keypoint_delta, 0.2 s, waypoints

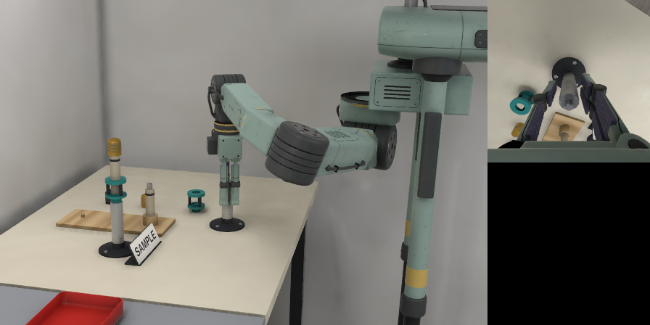R -31 506 1500, 0 100 0, 18 0 -98, 42. Base. Camera 584, 0 28 96, 100 -1 0

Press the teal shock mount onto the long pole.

R500496500 B500500500
